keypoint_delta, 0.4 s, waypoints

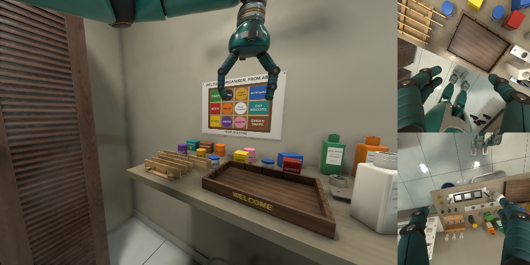R 470 -207 -7, 0 100 1, -76 -1 65, 126, tips 0 -75 146, 12 74 147, -12 74 147. L 112 -49 333, -3 100 0, 98 3 -18, 87, tips 0 56 146, 12 -49 147, -12 -49 147. Base. Head 40 8. Camera 219, 0 14 99, 100 0 0

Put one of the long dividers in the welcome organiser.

R500500500 L434549590463500534524497458t500487500i500519500m500519500 B500500500
